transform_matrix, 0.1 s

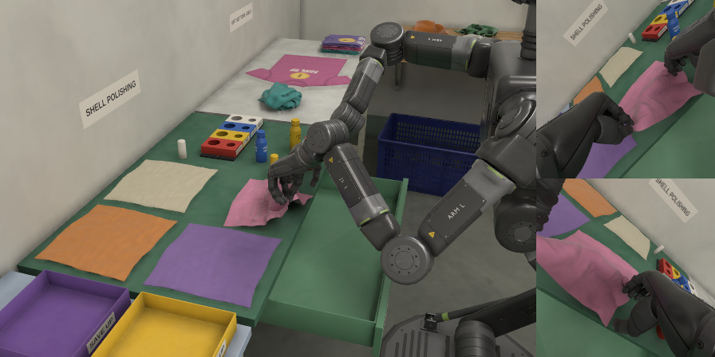R 523 -21 830, 5 0 -100, 100 1 5, 50, tips 15 14 125, 21 80 126, 4 79 126, -12 80 121, -28 81 109. L 513 159 887, 2 0 -100, -97 25 -2, 0, tips 15 -41 125, 22 -52 126, 2 -47 124, -13 -47 122, -28 -49 109. Base. Camera 227 1194 1553, 27 -82 -50, -95 -30 -1
right matrix: -0.011 0.999 0.052 0.523 1.000 0.011 0.002 -0.021 0.002 0.052 -0.999 0.830; gripper: 0.050; thumb: 0.015 0.014 0.125; index: 0.021 0.080 0.126; middle: 0.004 0.079 0.126; ring: -0.012 0.080 0.121; little: -0.028 0.081 0.109
left matrix: -0.249 -0.968 0.016 0.513 -0.968 0.249 -0.004 0.159 0.000 -0.016 -1.000 0.887; gripper: 0.000; thumb: 0.015 -0.041 0.125; index: 0.022 -0.052 0.126; middle: 0.002 -0.047 0.124; ring: -0.013 -0.047 0.122; little: -0.028 -0.049 0.109
base: 0.000 0.000 0.000

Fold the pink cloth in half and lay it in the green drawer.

right matrix: -0.020 0.990 0.141 0.515 1.000 0.019 0.003 -0.017 0.000 0.141 -0.990 0.823; thumb: 0.014 0.014 0.124; ring: -0.013 0.080 0.122; little: -0.028 0.081 0.110
left thumb: 0.021 -0.082 0.100; index: 0.018 -0.025 0.112; middle: 0.005 -0.038 0.119; little: -0.027 -0.050 0.109
